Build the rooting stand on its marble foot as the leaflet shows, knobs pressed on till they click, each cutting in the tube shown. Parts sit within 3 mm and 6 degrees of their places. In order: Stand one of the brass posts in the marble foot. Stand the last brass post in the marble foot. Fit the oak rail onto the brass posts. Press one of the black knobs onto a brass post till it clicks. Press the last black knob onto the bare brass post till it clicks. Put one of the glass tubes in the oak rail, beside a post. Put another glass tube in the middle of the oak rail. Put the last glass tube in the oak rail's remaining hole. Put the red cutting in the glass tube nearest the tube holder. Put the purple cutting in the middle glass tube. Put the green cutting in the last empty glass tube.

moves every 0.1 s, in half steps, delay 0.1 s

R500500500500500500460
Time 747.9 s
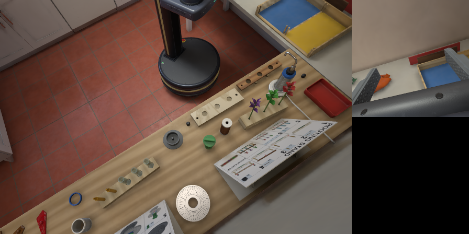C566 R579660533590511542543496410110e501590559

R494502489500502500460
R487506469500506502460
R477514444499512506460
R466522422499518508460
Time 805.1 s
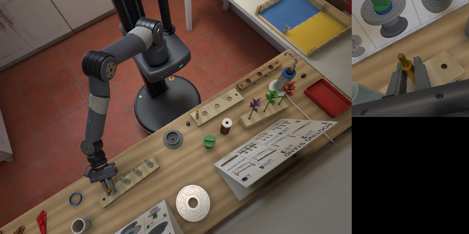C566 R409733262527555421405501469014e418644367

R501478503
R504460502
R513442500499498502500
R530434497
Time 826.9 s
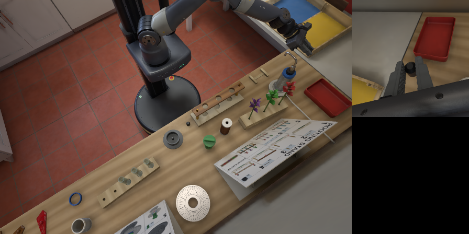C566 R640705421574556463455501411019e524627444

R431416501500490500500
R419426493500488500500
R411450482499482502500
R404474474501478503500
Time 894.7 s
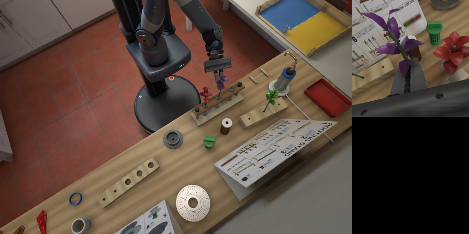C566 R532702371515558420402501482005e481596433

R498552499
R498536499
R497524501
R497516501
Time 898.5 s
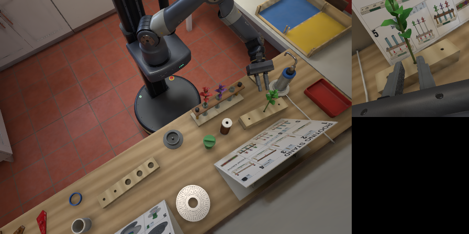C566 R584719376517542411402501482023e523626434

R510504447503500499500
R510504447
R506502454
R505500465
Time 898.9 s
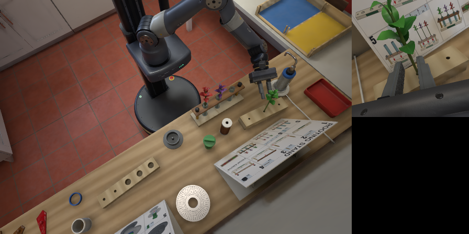C566 R586720365517543412402502482023e523629428

R503500475
R500498487
hold
hold
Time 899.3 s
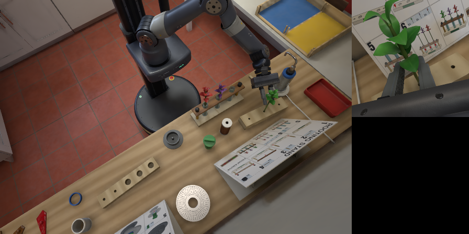C566 R587720360517543412402502482023e523630426

R497498501500500500497
R497498501500500500496
hold
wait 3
R497498501500500500497
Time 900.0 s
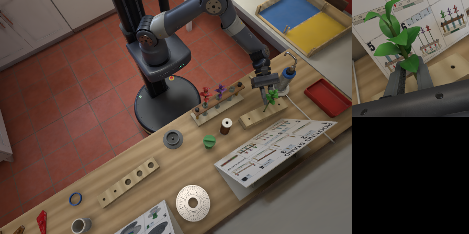C566 R587720360517543412402502482019e523630426

hold
R498498499500500500497
hold
R497500501500500500497
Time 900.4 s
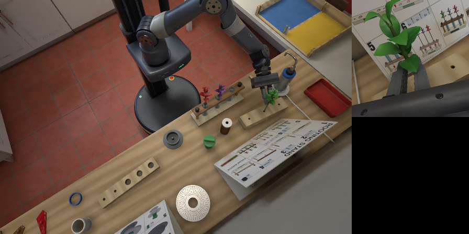C566 R587720360517543412402502482013e523630426

hold
R497498501500500500497
hold
hold
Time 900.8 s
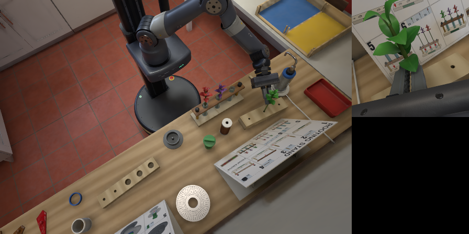C566 R587720361517544412402502482005e523630426

hold
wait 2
R497482501
R497464501
R496444503
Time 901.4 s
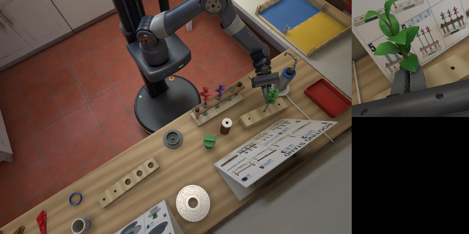C566 R587717361517543412402502482005e522627426

R494432504
R489422508500498500500
R483418516502496501500
R468420531502494501500
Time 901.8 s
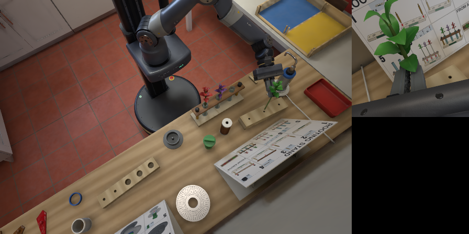C566 R586701363519544412402502480005e513617429

R453428544502494501500
R439442553
R432454559
R429464562502498501500
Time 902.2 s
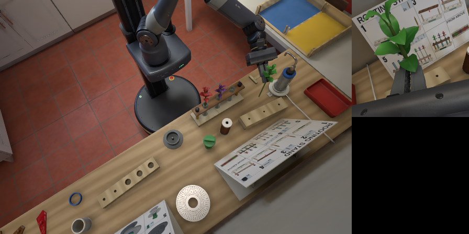C566 R574687374521545413403502477005e499604436

R427472561
R426482558501494503500
R433494553503492504500
R448502540502492501500
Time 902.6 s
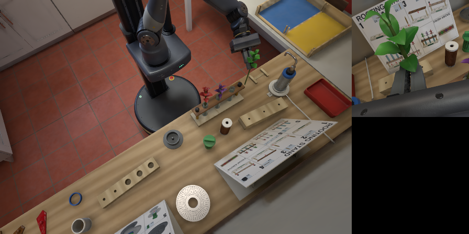C566 R559683387525546415404500472005e484596441

R466504526502494501500
R484504510
R495502502500498500500
hold
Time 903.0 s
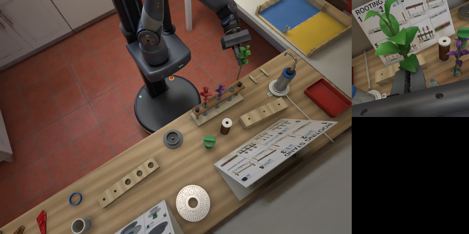C566 R554684391528547416405500469005e480595443

hold
R490500484502502501500
R480502468504502500500
R473506459506500501500
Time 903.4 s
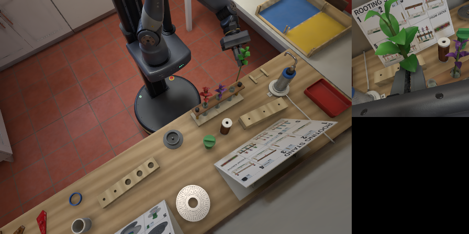C566 R552684387527548417405500469005e478594441

R473510459
R482518472503500499500
R492526489
R497538496
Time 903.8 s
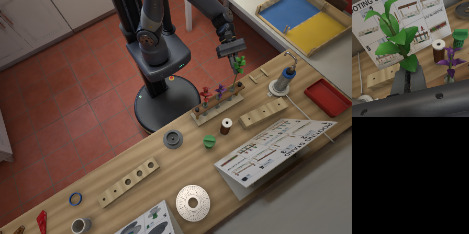C566 R549688381527550418405501469005e478594439

R498550499
R498560499
R499568502
R499570502
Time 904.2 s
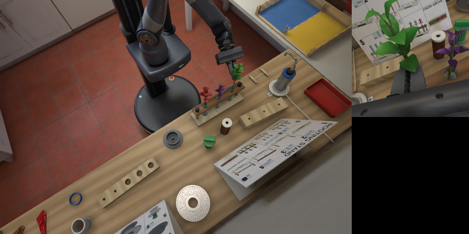C566 R549702381527550418405501470005e490599437

R498568499
R496556498
R498540499
R497526501
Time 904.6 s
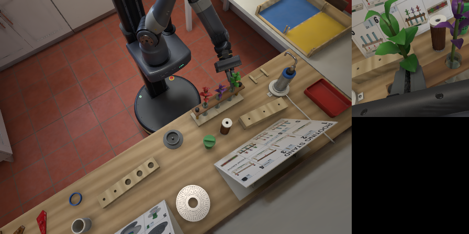C566 R549714381527550418405501470005e501606435

R497518501
hold
R498500499
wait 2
R498500499500500500519
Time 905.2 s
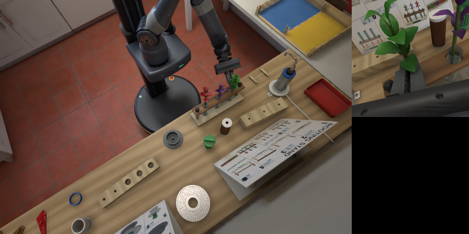C566 R549717381527550418405501470005e504608435

hold
hold
hold
hold
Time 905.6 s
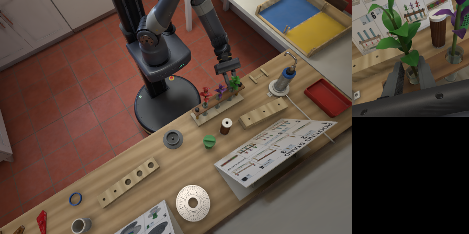C566 R549717381527550418405501470024e504608435

hold
R495498506
R491496520
R487496538
R481494555
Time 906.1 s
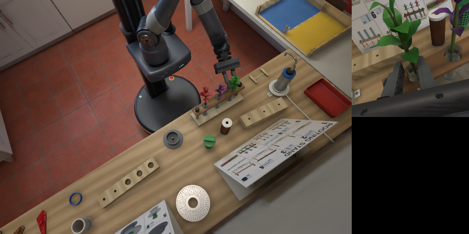C566 R548716384527550418405501470024e503607437

R476488566
R473478571
R475466568502500501536
R478454560
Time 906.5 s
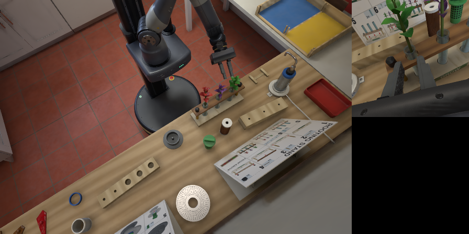C566 R543713399527550418405501469024e497603447

R483456545
R488466530500500500500
R493480514
R497492505
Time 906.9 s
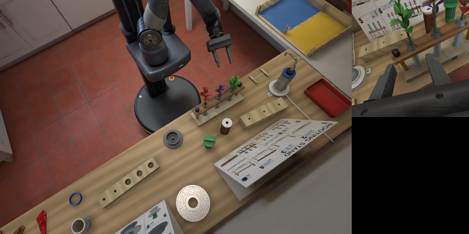C566 R540705408527550418405501469060e488598450

hold
R498500499
hold
R501492494500496500497
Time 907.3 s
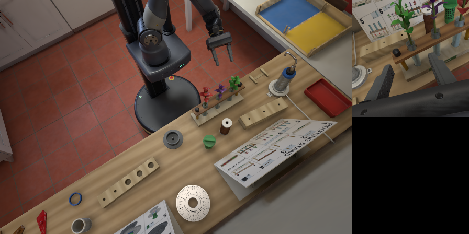C566 R540704409527551418405501469060e488598450

R505478485500490500496
R507458470502482501500
R511438454502474501497
R508426442502468501500
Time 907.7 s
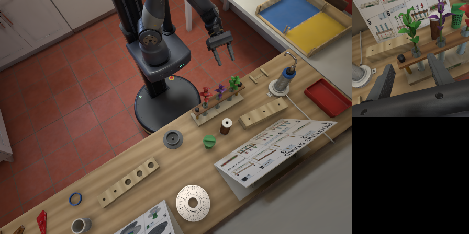C566 R542696402537551423410501457053e475593445

R502422435504464502497
R489424430504466502500
R472434429503470504497
R451448430503476504500
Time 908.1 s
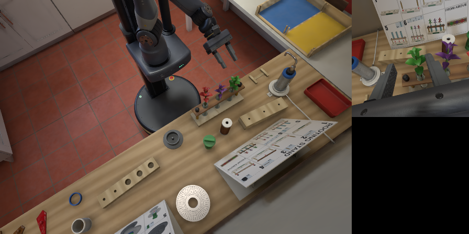C566 R540680387554554436423501436047e449590444

R430470434503486504497
R415494440501492503500
R411516449503494504497
R413538459505490504500
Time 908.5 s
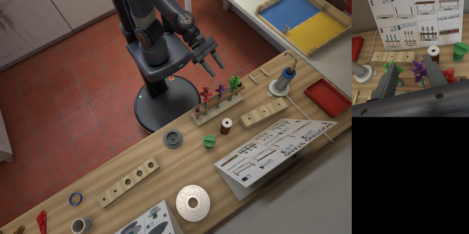C566 R523677374559556442429500429041e440591453

R425554467505486504497
R437566475503482504500
R444580482502476505497
R448590489502472505500
